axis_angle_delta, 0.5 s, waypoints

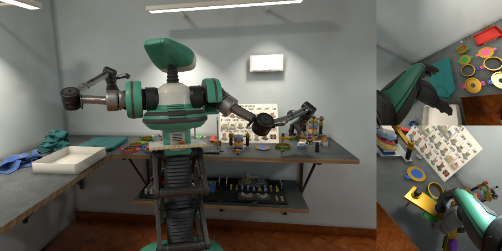R 112 -735 106, 2 0 -100, 100 -1 2, 52, tips 15 13 125, 23 80 125, 7 80 125, -10 42 56, -22 42 51. L 398 332 336, 0 1 -100, -100 -1 0, 96, tips 15 12 123, 21 -106 124, 4 -106 125, -13 -107 122, -28 -104 102. Base. Camera -1461 141 523, 97 -14 -19, -15 -99 -3

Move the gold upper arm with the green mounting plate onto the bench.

right position: 0.1 0.6 -6.3; rotation: -0.54 0.25 0.81 0.1; gripper: 3.7; thumb: 0.3 4.1 -1.1; index: -0.2 -2.1 -0.4; middle: -0.1 -2.0 -0.6; ring: 0.0 0.0 0.0; little: 0.0 0.0 0.0
left position: 0.0 0.1 0.0
base: 0.0 0.0 0.0
